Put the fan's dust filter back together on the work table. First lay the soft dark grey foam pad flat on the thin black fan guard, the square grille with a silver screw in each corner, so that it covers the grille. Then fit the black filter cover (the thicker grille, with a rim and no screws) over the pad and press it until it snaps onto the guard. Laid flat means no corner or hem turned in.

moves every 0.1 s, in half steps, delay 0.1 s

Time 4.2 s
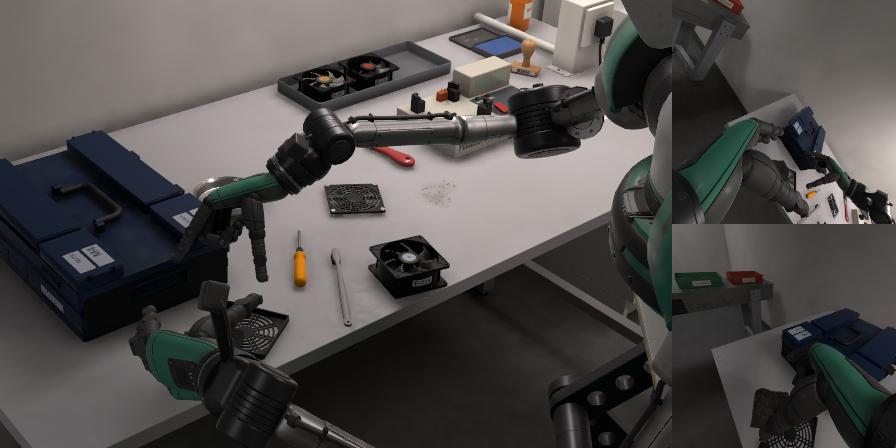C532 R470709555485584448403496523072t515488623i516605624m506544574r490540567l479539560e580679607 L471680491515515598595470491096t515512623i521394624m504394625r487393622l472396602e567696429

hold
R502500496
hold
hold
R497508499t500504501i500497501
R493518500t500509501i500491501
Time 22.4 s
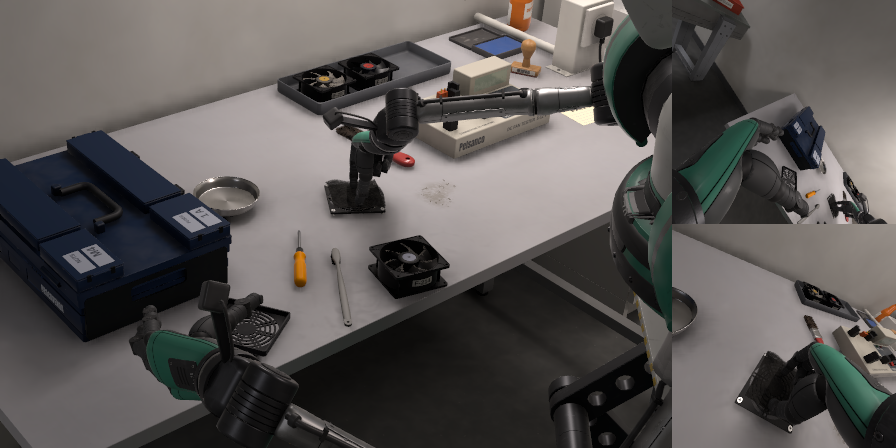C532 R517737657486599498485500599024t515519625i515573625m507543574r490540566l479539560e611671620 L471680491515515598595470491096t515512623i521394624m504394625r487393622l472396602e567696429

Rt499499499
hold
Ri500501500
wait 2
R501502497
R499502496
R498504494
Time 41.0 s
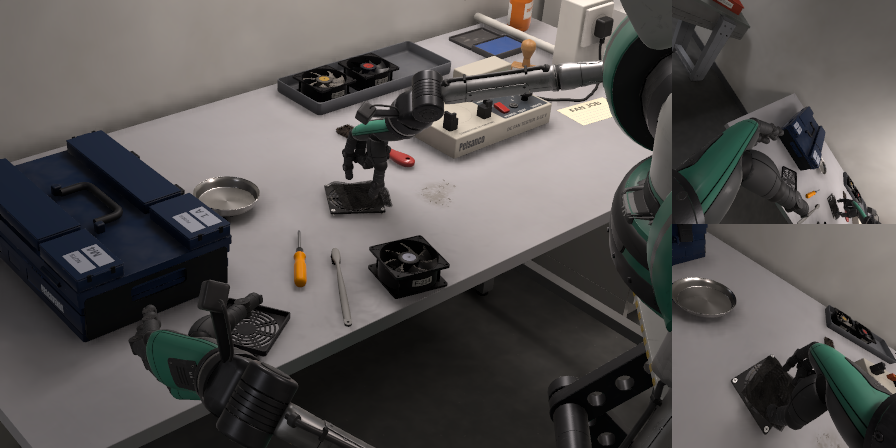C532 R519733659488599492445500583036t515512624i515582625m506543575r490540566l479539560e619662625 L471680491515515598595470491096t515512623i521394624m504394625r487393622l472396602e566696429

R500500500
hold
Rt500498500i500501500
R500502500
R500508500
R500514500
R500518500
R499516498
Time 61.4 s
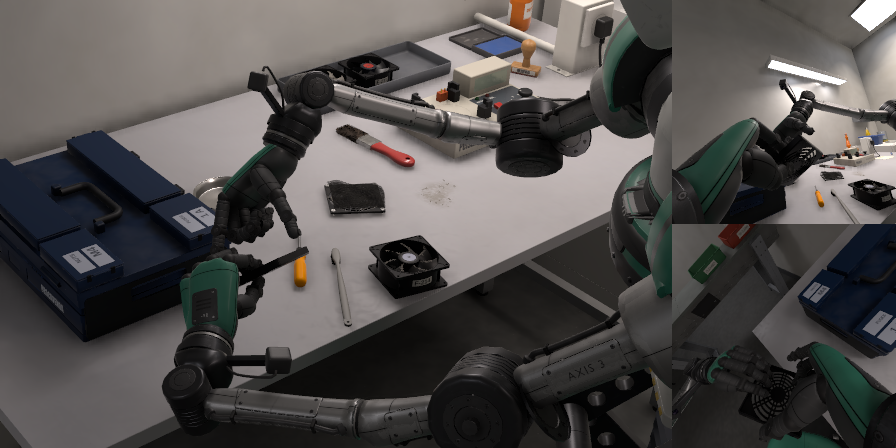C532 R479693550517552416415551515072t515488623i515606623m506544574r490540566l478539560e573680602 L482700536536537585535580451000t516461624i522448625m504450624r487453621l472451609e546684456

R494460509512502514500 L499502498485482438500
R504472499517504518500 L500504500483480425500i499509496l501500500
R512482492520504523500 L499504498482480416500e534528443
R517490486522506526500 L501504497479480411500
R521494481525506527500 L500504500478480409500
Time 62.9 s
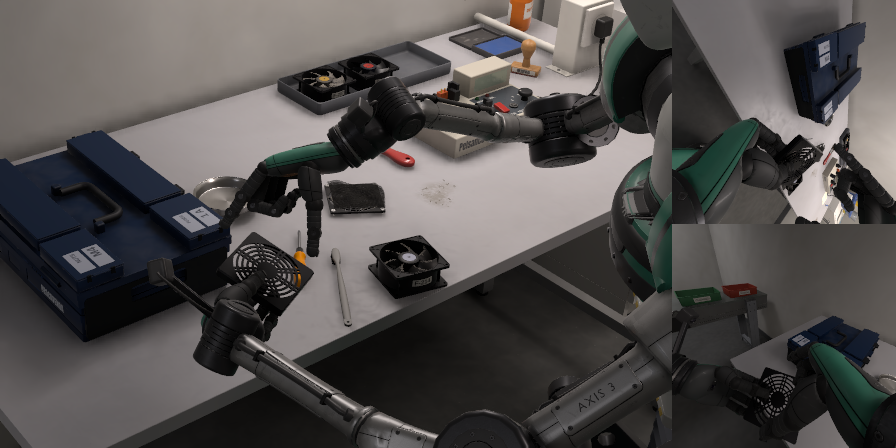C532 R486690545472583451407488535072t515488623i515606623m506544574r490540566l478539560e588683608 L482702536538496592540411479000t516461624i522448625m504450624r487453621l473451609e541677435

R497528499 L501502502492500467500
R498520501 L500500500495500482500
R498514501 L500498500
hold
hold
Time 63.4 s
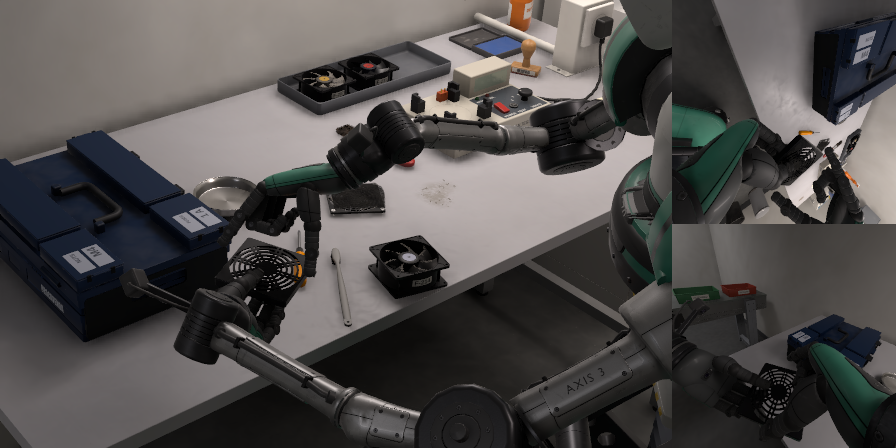C532 R485696545471583452407487534072t515488623i515606623m506544574r490540566l478539560e590684607 L482702536536493593521404484000t516461624i522448625m504450624r487453621l473451609e540676437

hold
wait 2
R503502498504504492500
R504504495508508487500
R502510496508506490500
R500516500504502495500
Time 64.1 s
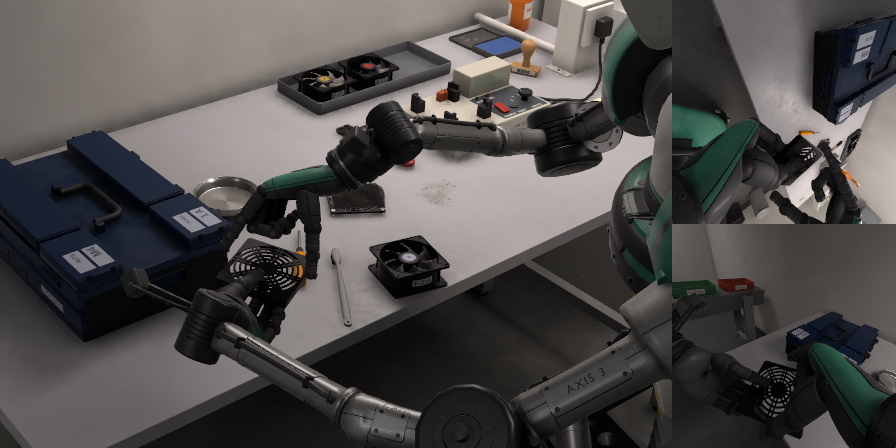C532 R486697544474586455408491537072t515488623i515606623m506544574r490540566l478539560e587684606 L482702536536493593522404484000t516461624i522448625m504450624r487453621l473451609e540676437

R501520502
R500518500e504498502
R500512500
hold
hold
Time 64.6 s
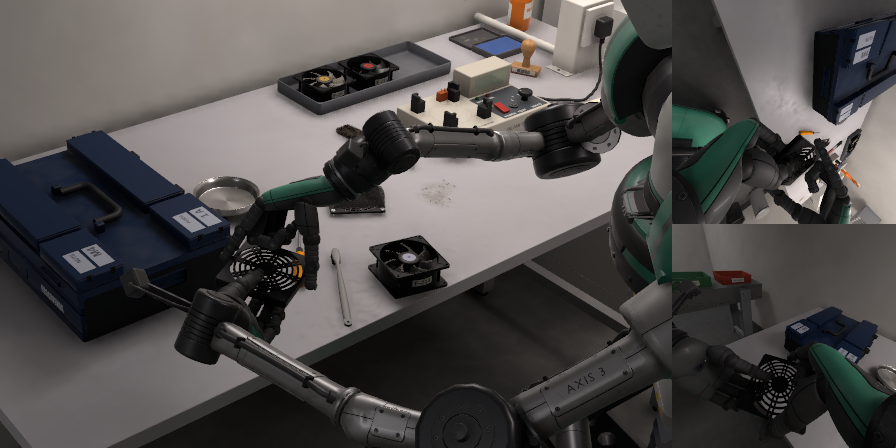C532 R486701545475586456407492537072t515488623i515606623m506544574r490540566l478539560e588684606 L482702536536493593522404484000t516461624i522448625m504450624r487453621l473451609e540675437

R500500500t500509502i500492502
Rt500511502i500490502
Ri500490501 Li498510496m500502499r501503499
Rt500507502i500493502
Rt500513502i500488503m500500497r500500498l501500498
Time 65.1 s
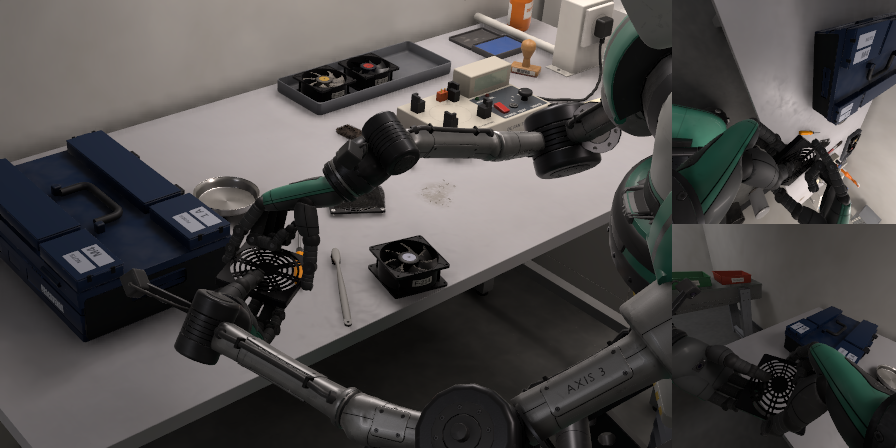C532 R486701545475586456407492537065t515492624i515602624m506544574r490540566l478539560e588684606 L482702536536493593522404484000t515461624i520448625m504450624r488453622l473451609e540675437

Rt500519503i500482504r500500497
Rm500500497l501500497
Ri501482503m500500497r500500497l501500497
Rm500500497r500500497
Rm500500497l500500498
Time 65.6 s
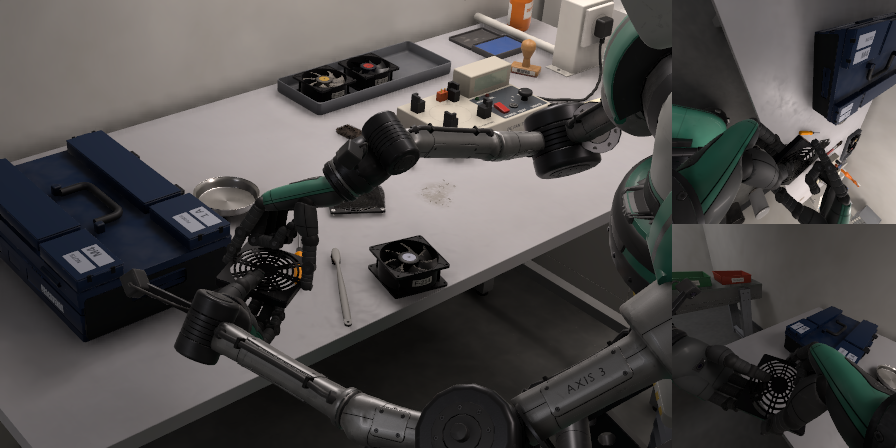C532 R486701545475586456407492537064t515493624i515601625m506544569r491540561l480539556e588684606 L482702536536493593522404484000t515461624i520448625m504450624r488454622l473451609e540675437

Rm500500497r500500497l500500498
hold
Ri500484503m500500497r499500497l500501498 Lt501492497i500505498m500501499r500501499
Lt500501500i500501500m500501500r500501500
Rm500500497r500501498l500501498 Li500499500m500499500r500499500l500499500
Lt500501500i500498500m500498500r500498500l500498500
Lt500501500i500497500m500497500r500497500l500497500
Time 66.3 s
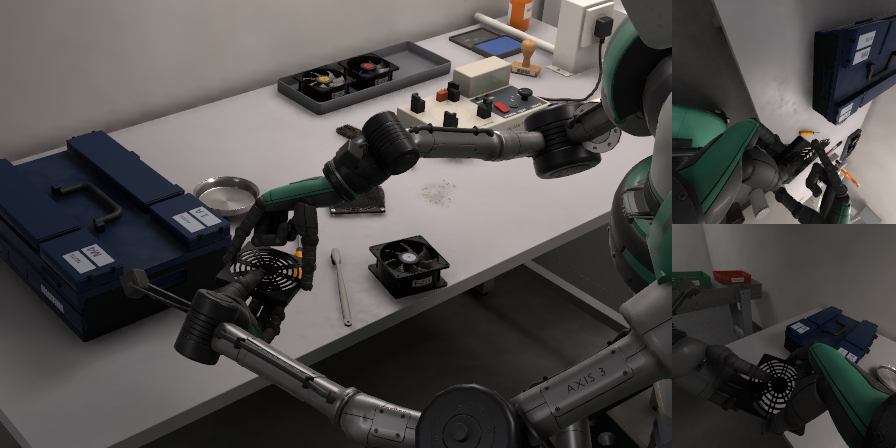C532 R486701545475586456407492537064t515493624i515601625m506544564r490540557l479540552e588684606 L482702536536493593522404484000t515463624i520447625m504449624r488453622l473451609e540675437

Rt501518502i501482503m500501499r499501499l500501499 Lt500502500i500497500m500497500r500496500l500496500
Lt500509500i500490500m500488501r500489500l499489500
Lt500514500i500485500m500485500r500478501l500484500
Ri500483503r500502499 Lt500516500i501483500m500482500r500476501l500478500
Lt500510500m500487500r500484500
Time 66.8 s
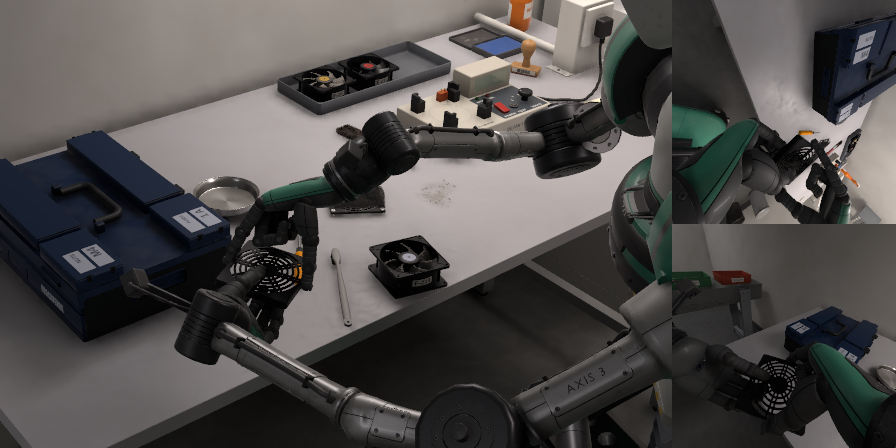C532 R486701545475586456407492537065t515493624i515601625m506545563r490542556l478541551e588684606 L482702536536493593522404484028t515476624i520432625m504433624r487432623l472433609e540675438

Lm500492501l500490500
hold
hold
hold
R505498511 L497500488
R513498530500502500500 L488502467
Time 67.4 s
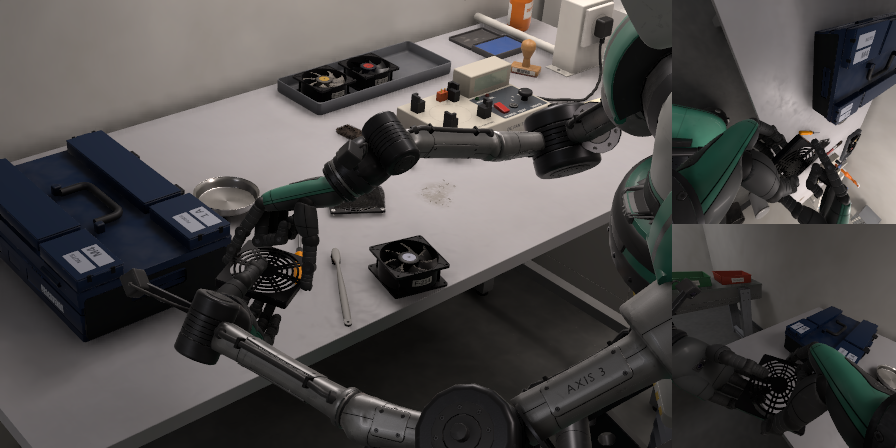C532 R486701545475586456407492537065t515493624i515601625m506545563r490543556l478541551e588684606 L481702535536493593522404484040t515481624i521426625m504426625r487425622l473423609e540675437

R520500552500506500500 L479504447
R525506567499512498500 L475504433
R530514585497520499500 L473506427
R535520599497528499500 L471506423e494486477
R538524607497532499500 L472506430
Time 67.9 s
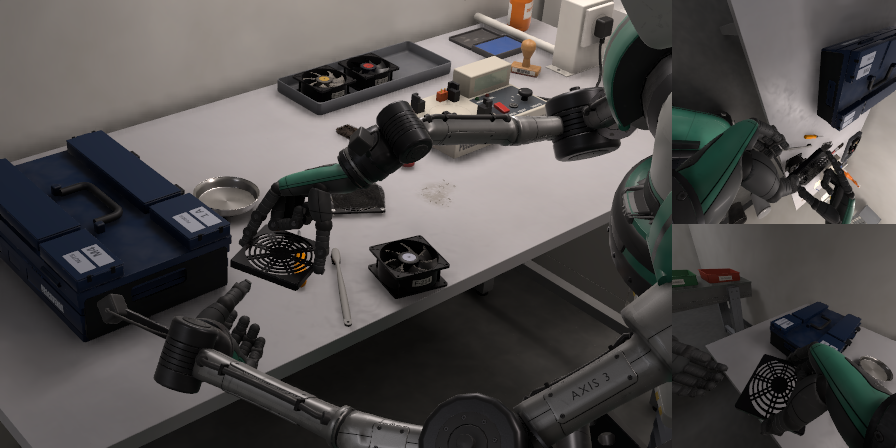C532 R493703563470586459413493549065t515493624i515601625m506545563r490543556l478541551e602678615 L475704519536493593522404484040t515481624i521426625m504426625r487425622l473423609e540674432

R539524609499534498500 L476504439
R540526610499534498500 L485502459
R540524610499534498500e563458523 L491500479
R540524610499534498500e560464515
R539524609499534498500
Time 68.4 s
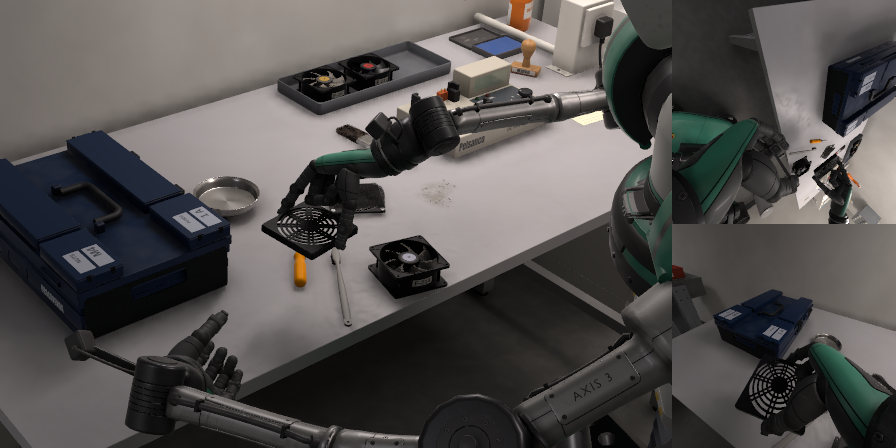C532 R502709591460585467430495572065t515493624i515601625m506545563r490543556l478541551e618668621 L471704510536493593522404484040t515481624i521426625m504426625r487425622l473423609e539672430

R540526610499534498500
R540526610499534498500
R538528612499534498500e548508482
R537526610497534499500e539508483
R537526610499532498500
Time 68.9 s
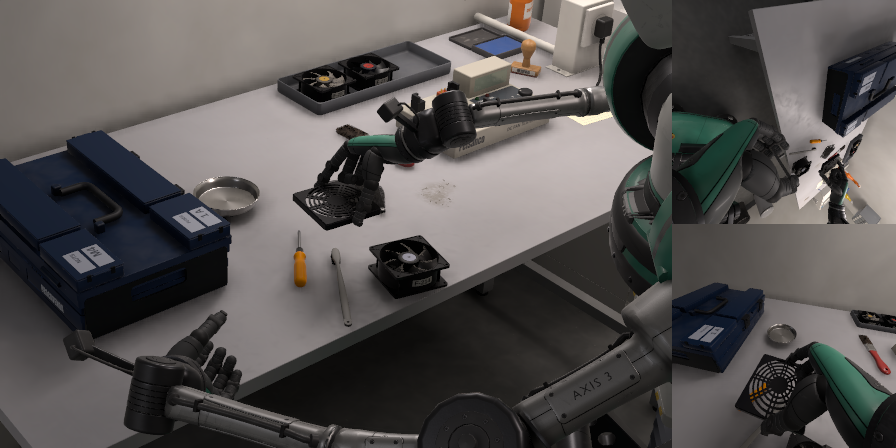C532 R512716619453585478453497588065t515493624i515601625m506545563r490543556l478541551e631668618 L471704510536493593522404484040t515481624i521426625m504426625r487425622l473423609e539672430

R537526610499530498500
R537526610499530498500e520510487
R539526609499530498500e515506490
R539528609499528498500e508504494
R535526607500526500500e502504496
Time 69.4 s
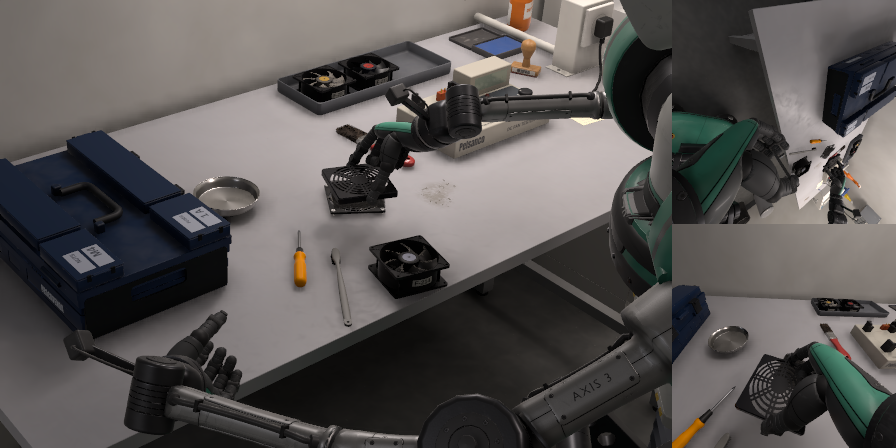C532 R521722647449585489477499597065t515493624i515601625m506545563r490543556l478541551e636670615 L471704510536493593522404484040t515481624i521426625m504426625r487425622l473423609e539672430

R530534588500520500500e496506498
R518542553500512500500
R510540522
R503522505
hold
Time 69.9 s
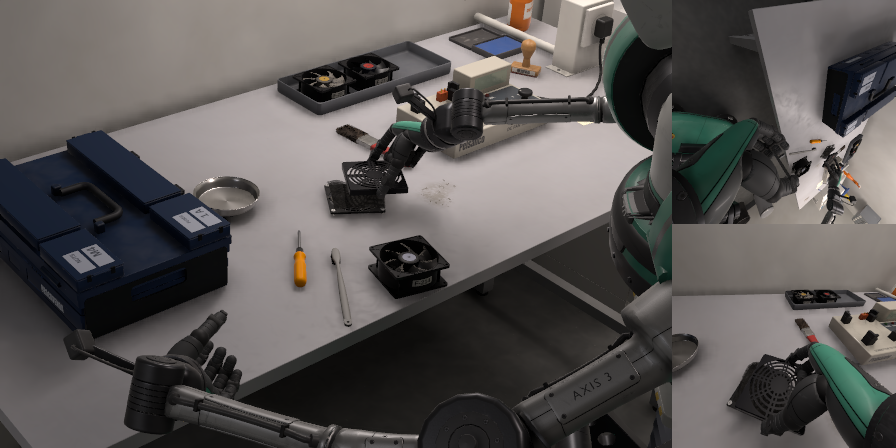C532 R526731659449585493486500599065t515493624i515601625m506545563r490543556l478541551e635672614 L471704511536493593522404484040t515481624i521426625m504426625r487425622l473423609e539672430

hold
hold
hold
R484500498502502499500
R467500498
R459500496499502498500
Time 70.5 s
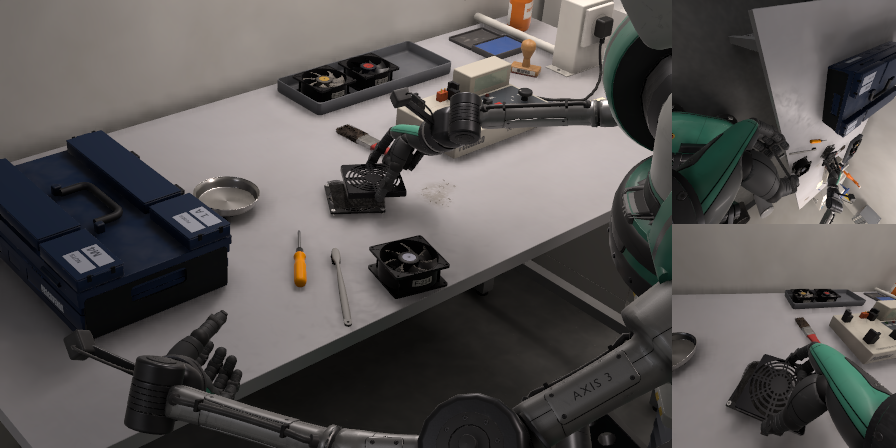C532 R523731659449586494487499599065t515493624i515601625m506545563r490543556l478541551e632673615 L472704510536493593522404484040t515481624i521426625m504426625r487425622l473423609e539672430

R465504494499502498500
R478510496e477504506
R491516497
R500516500
R502514499
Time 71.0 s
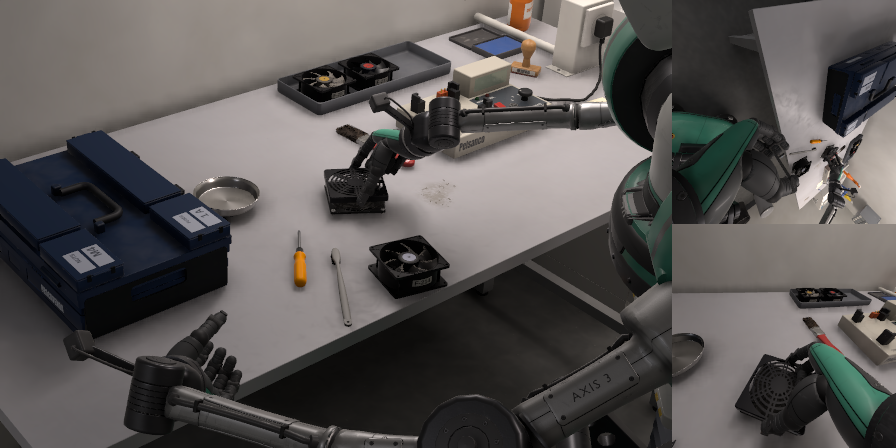C532 R518734658450586494488500599065t515493624i515601625m506545563r490543556l478541551e627675616 L471704510536493593522404484040t515481624i521426625m504426625r487425622l473423609e539672430

R500512500
R500514500
hold
hold
hold
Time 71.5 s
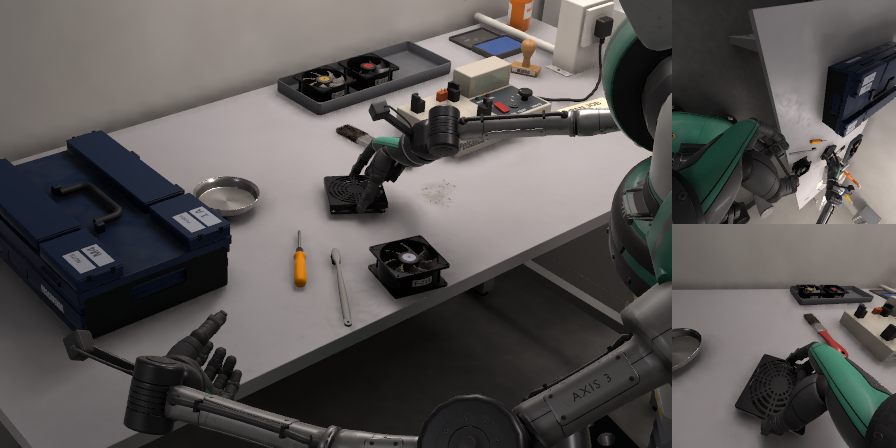C532 R518736658449586494488500599065t515493624i515601625m506545563r490543556l478541551e626676615 L471704510536493593522404484040t515481624i521426625m504426625r487425622l473423609e539672430

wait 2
R500502500
R500504500
R500506500
R500506500
R500506500
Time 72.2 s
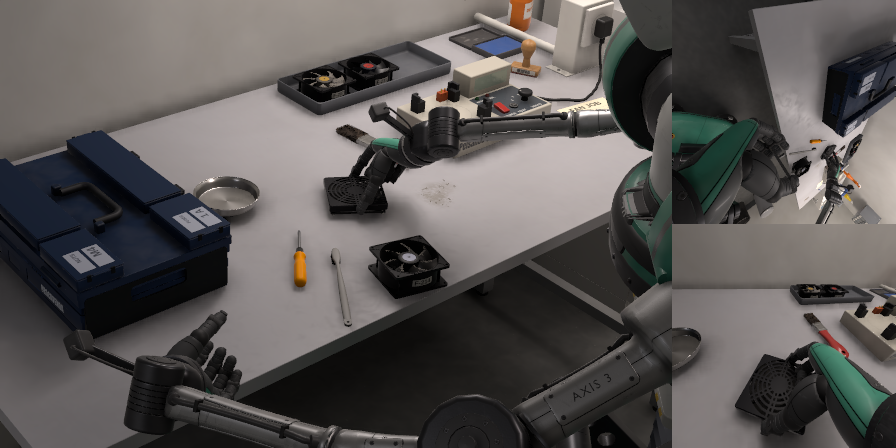C532 R518738658449586494488500599065t515493624i515601625m506545563r490543556l478541551e626677615 L471704510536493593522404484040t515481624i521426625m504426625r487425622l473423609e539672430

R500504500
R502506499
R502506499
R500508500
R500508500
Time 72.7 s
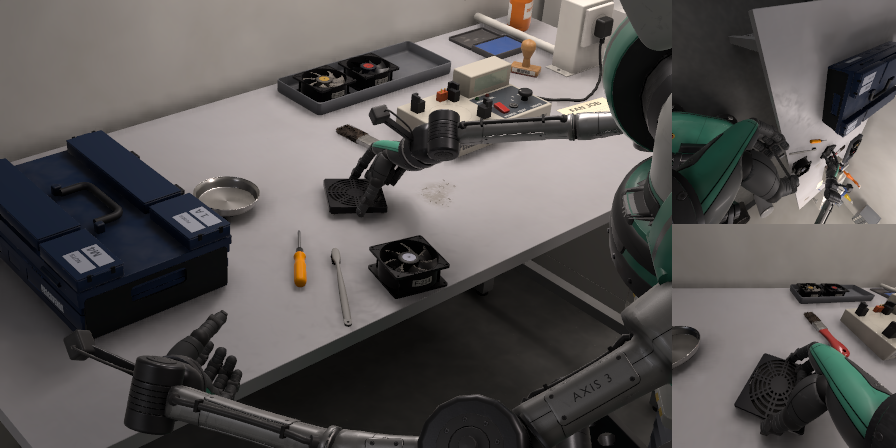C532 R518739658449586494488500599065t516493624i515601625m506545563r490543556l478541551e626677614 L471704510536493593522404484040t515481624i521426625m504426625r487425622l473423609e539672430

R500506500
R502508499
hold
R500500500
hold
hold
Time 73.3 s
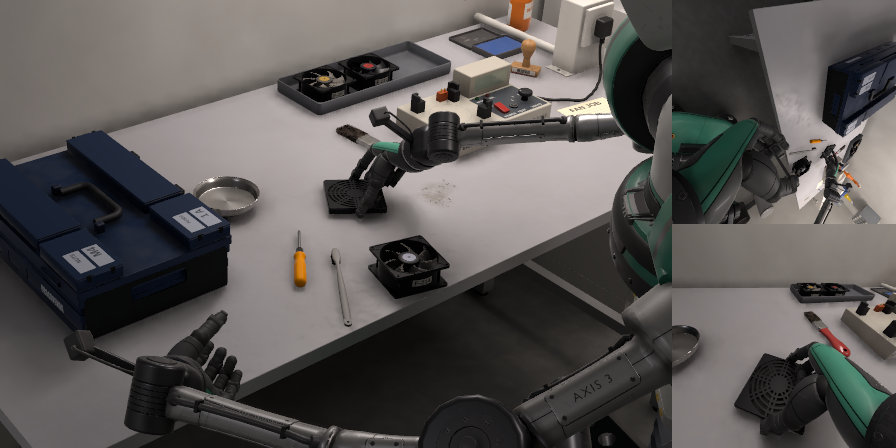C532 R518739658449586494488500599065t516493624i515601625m506545563r490543556l478541551e625678614 L471704510536493593522404484040t515481624i521426625m504426625r487425622l473423609e539672430

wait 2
Rt498518502
Rt499509502i500491502
Rt501500500i500499500
Rt500499500i500501500
Rt500499500i500502500
Rt500499500i500501500
Rt500498500i500501500
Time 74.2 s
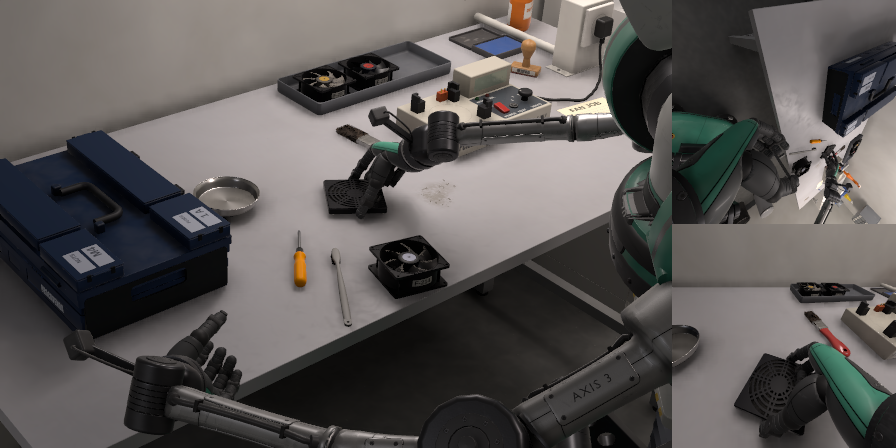C532 R518739658449586494488500599069t516490623i515604624m506545563r490543556l478541551e625678614 L471704510536493593522404484040t515481624i521426625m504426625r487425622l473423609e539672430

Rt499496499i500503499m500499504r500499504l500500502
Rt499497499m500499506r500499503l500499503
Rt499499500m500500506r500498507l501498506
Ri501500500m500500506r500499504
R500490500m500500506l500500503
R500478500i500499500r500500502l500500502
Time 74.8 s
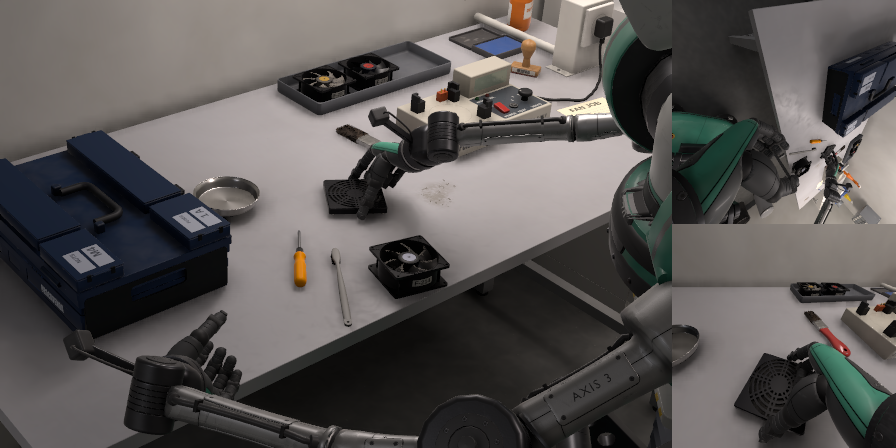C532 R518739658449586494488500599073t515487623i516606624m506544572r490541562l479539557e625677614 L471704510536493593522404484040t515481624i521426625m504426625r487425622l473423609e539672430

R500472500501500497500r500500502l500500502
R497474502502500492500r500500502l501499502
R495482503503500491500r500500502
R497492502
hold
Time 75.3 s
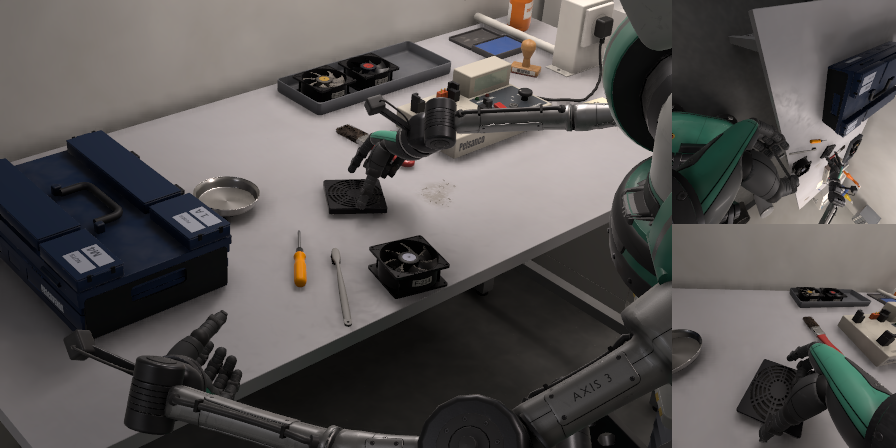C532 R517734659454588495488499599072t515487623i515606623m506544574r490541565l479539559e625675616 L471704510536493593522404484040t515481624i521426625m504426625r487425622l473423609e539672430

hold
Rt500508502i500488502
Rt500513502i500482502
Rt500514501i500483501
Rt500510500i500494500
Ri500497500
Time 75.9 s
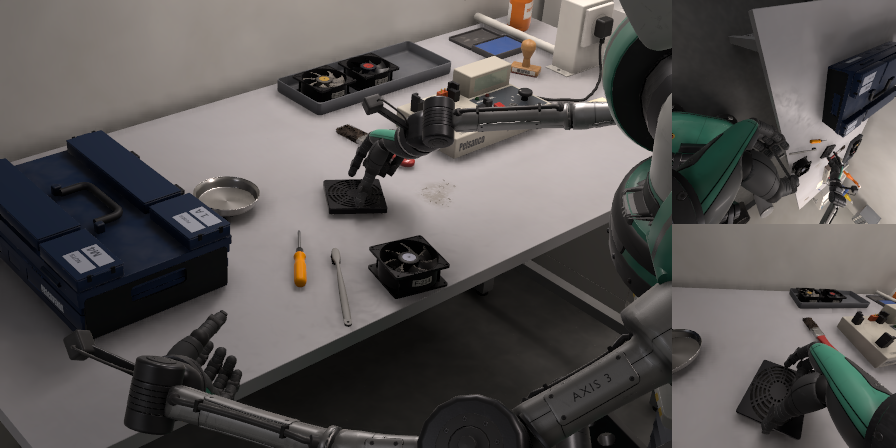C532 R517734659454588495488499599050t515501626i515588625m506544574r490541565l479539559e625675616 L471704510536493593522404484040t515481624i521426625m504426625r487425622l473423609e539672430

Rt500504498
Rt500499500i500495500
Rt500505501i500491500m500500498r500500499l500501499
Rt500502500i500499500m500500501r500499501l500501500
Ri500503500
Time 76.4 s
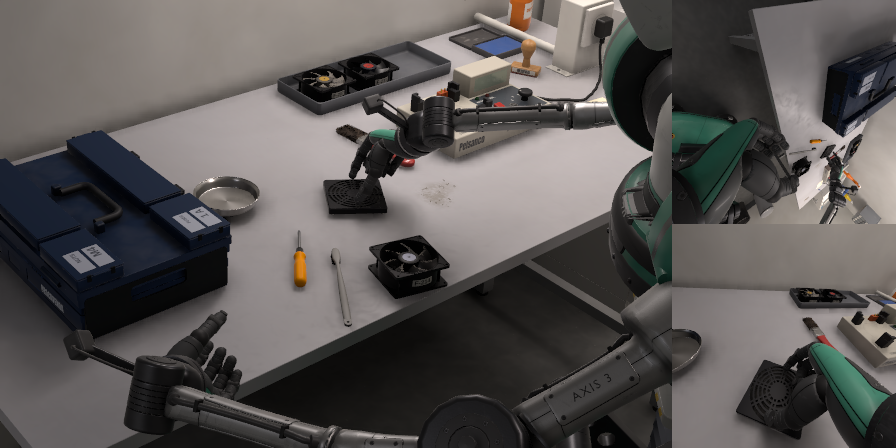C532 R518734659454588495488499599042t515506625i515581625m506544573r490541565l479539559e625675616 L471704510536493593522404484040t515481624i521426625m504426625r487425622l473423609e539672430

Rl500500501
hold
hold
R500500500
R500504500
R500506500
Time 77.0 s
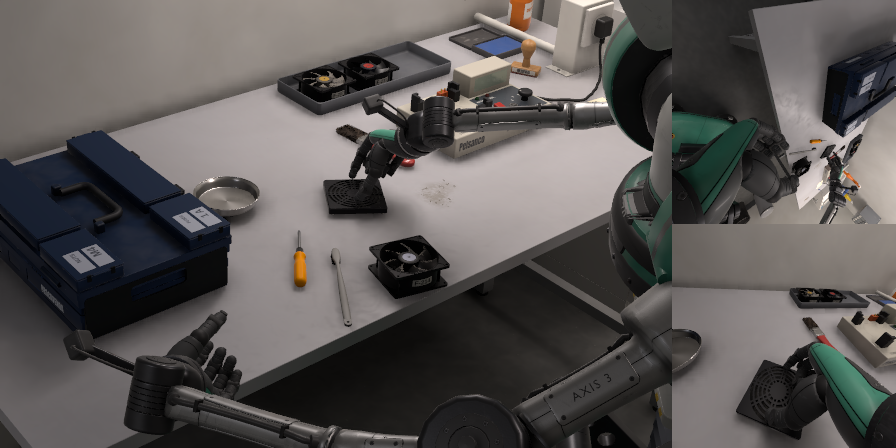C532 R517734659454588495488499599043t515507624i515586625m506544575r490540566l479539560e624675616 L471704510536493593522404484040t515481624i521426625m504426625r487425622l473423609e539672430

R500508500
hold
hold
Rt499501500
R500506500
R500512500
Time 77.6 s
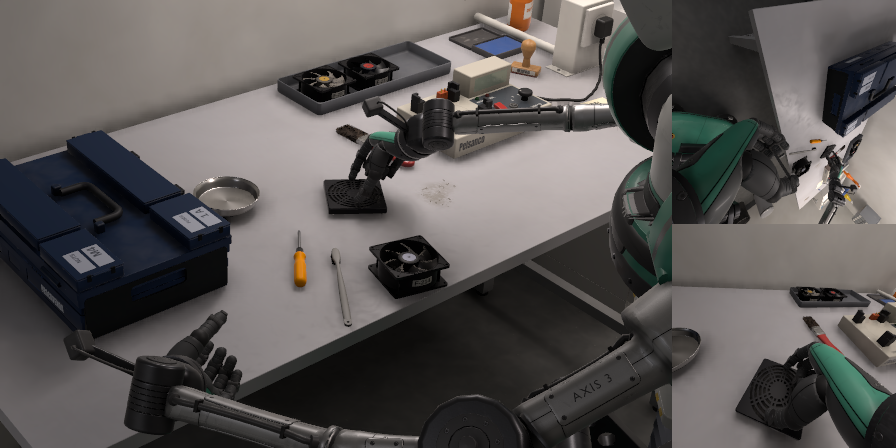C532 R517735659453588495488499599043t516507624i515586625m506544575r490540566l479539560e624675616 L471704510536493593522404484040t515481624i521426625m504426625r487425622l473423609e539672430

R500516500
R501522497
R499528498
R500534500
R500538500
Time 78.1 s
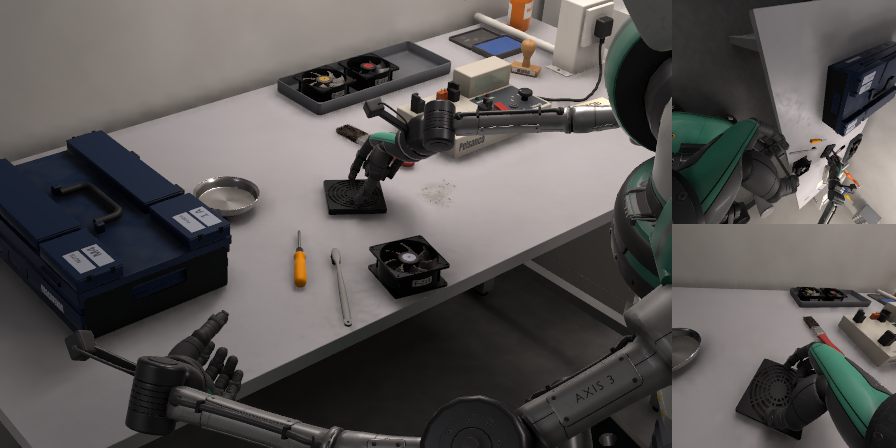C532 R518736659452588495487499599043t516506624i515586625m506544575r490540566l479539560e624676616 L472704510536493593522404484040t515481624i521426625m504426625r487425622l473423609e539672430

R499540498t498502501
R501540497i499501501
hold
Rt497502500
Ri499501500 L494502506
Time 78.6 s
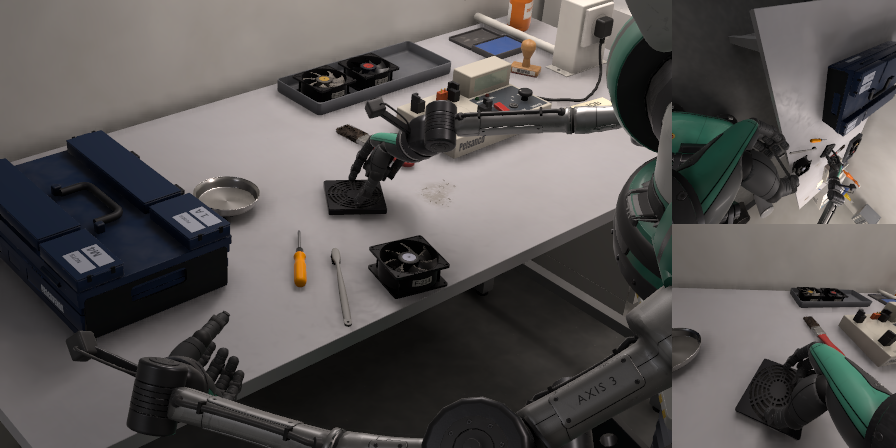C532 R518735659452588495487499599043t517507624i515586626m506544575r490540566l479539560e624676615 L472704510536493593522404484040t515481624i521426625m504426625r487425622l473423609e539672430

Rt498504500i500497500m500500499
R496506505499500498500t499506501i500495500m500500498r500501499l500500499
R497500502501502497500t498504501i500497500
R496490501t498499500i499500500m500499500
R499472496502502499500t499490500i500511500m500500501r500500501l500500501
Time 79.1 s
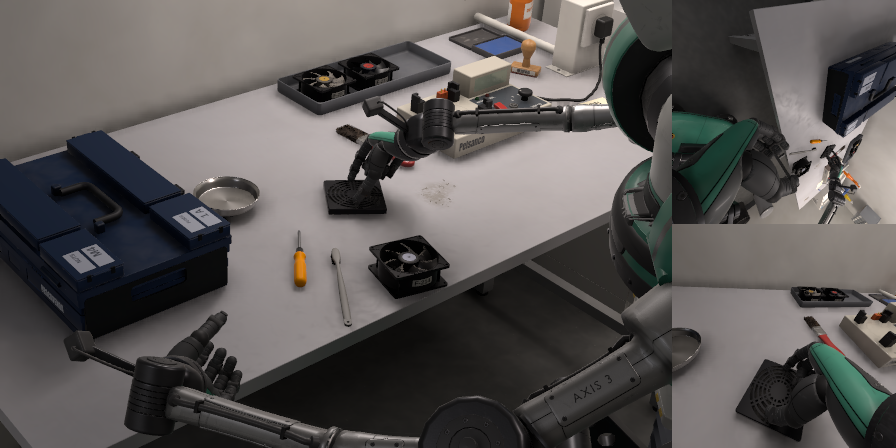C532 R517735659454588495488499599040t515509625i515585626m506544573r490541565l478539559e624676616 L471704511536493593522404484040t515481624i521426625m504426625r487425622l473423609e539672430

R501452494t500489500m500500501 L503498498
R504438492e513474513
R511434488
R522428476 L498500501
R532426465
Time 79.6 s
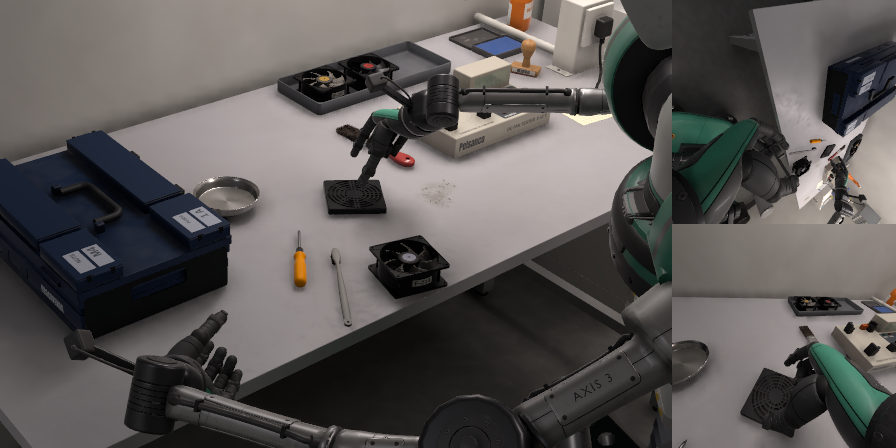C532 R520719655453588496488499599055t516499625i515594626m506544574r490540566l478539560e629671617 L471704511536493593522404484040t515481624i521426625m504426625r487425622l473423609e539672430

R536422457
R538424456
R534434461e534494489
R528448470e526494492
R515470483
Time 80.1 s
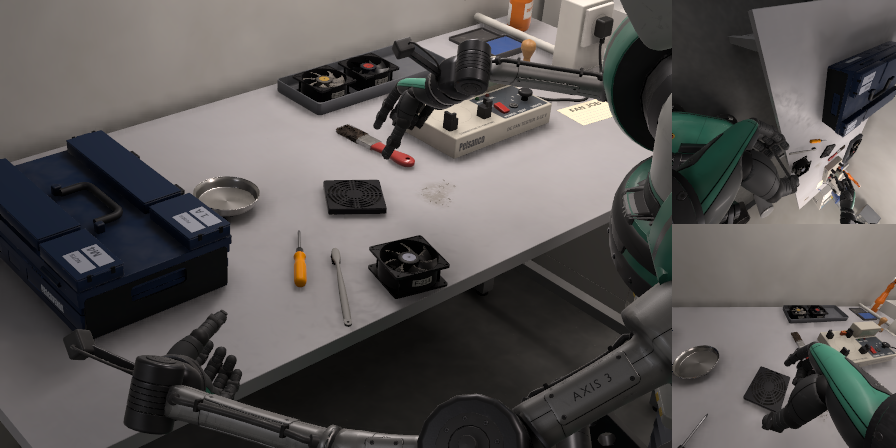C532 R528702646453588496488498599055t516499625i515594626m506544574r490540566l478539560e638670614 L471704510536493593522404484040t515481624i521426625m504426625r487425622l473423609e539672430

hold
hold
R500500500
hold
hold
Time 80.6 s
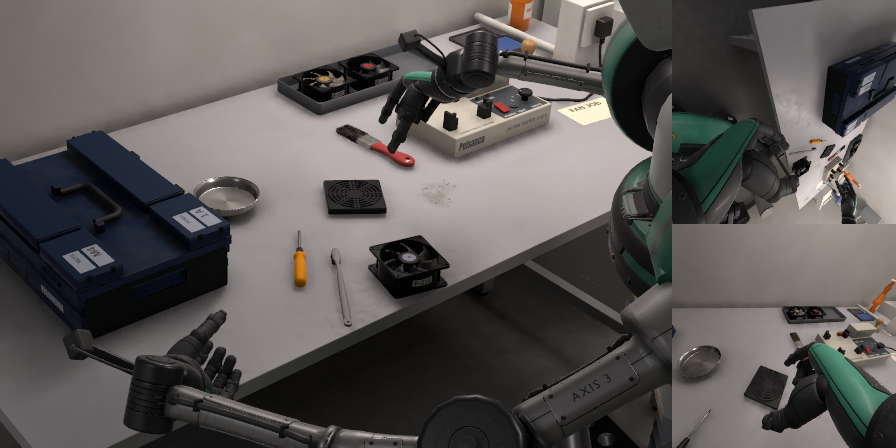C532 R529702646454588496488499599055t516499625i515594626m506544574r490540566l478539560e639670614 L471704510536493593522404484040t515481624i521426625m504426625r487425622l473423609e539672430

hold
hold
hold
hold
hold
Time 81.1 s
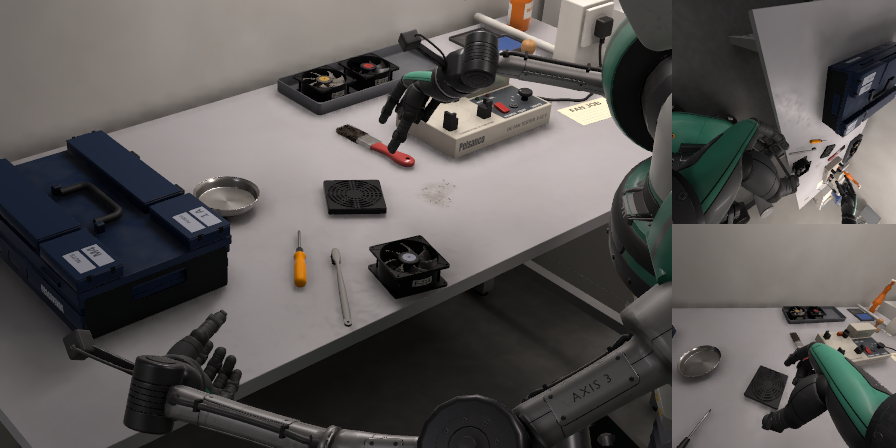C532 R529702646454588496488499599055t516499625i515594626m506544574r490540566l478539560e639670614 L471704510536493593522404484040t515481624i521426625m504426625r487425622l473423609e539672430

done
